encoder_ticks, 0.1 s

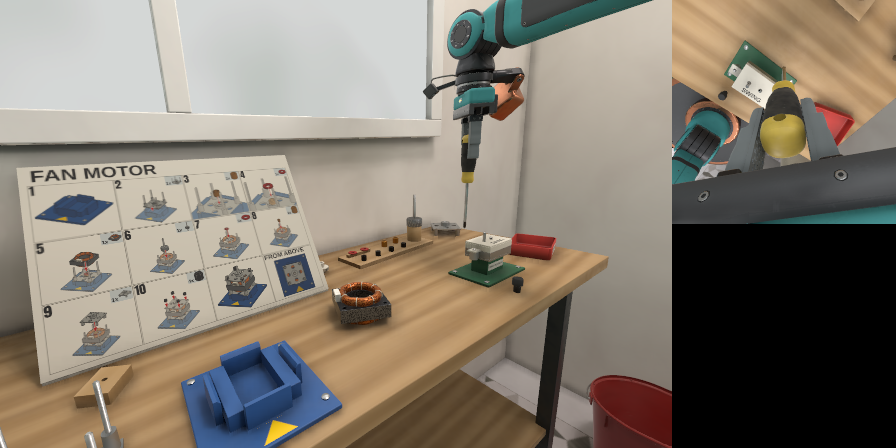R joints -5 -8 98 0 89 124, 573 48 250, 0 0 -100, 88 -48 0, 32. Camera 72 581 262, 90 -38 -22, -40 -91 -5
1987,1957,3168,2048,3062,3459,32

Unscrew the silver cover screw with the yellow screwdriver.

2016,1924,3191,2049,3075,3722,22
